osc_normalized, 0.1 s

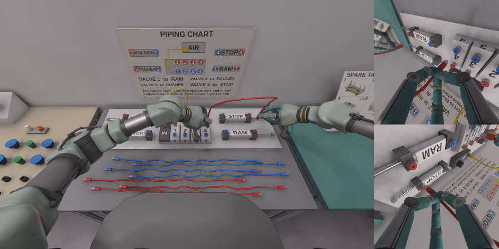R 595 -341 147, 57 56 -60, 41 44 80, 0, tips 0 -3 144, 7 2 148, -7 2 148. L 556 -87 148, 39 -61 -69, -43 54 -72, 0, tips 0 4 143, 7 -1 147, -7 -2 146. Base. Head 0 50. Camera 103 -2 671, 64 0 -77, 0 -100 0

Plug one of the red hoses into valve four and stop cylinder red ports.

[0.088, -0.002, -0.016, 0.000, 0.000, 0.000, 0.41, 0.000, 0.000, 0.000, 0.000, 0.000, 0.000, 0.000, 0.000, 0.000, 0.059, -0.001, -0.015, 0.000, 0.000, 0.000, 0.48, 0.000, 0.000, 0.000, 0.000, 0.000, 0.000, 0.000, 0.000, 0.000, 0.000, 0.000, 0.000, 0.000, 0.000]
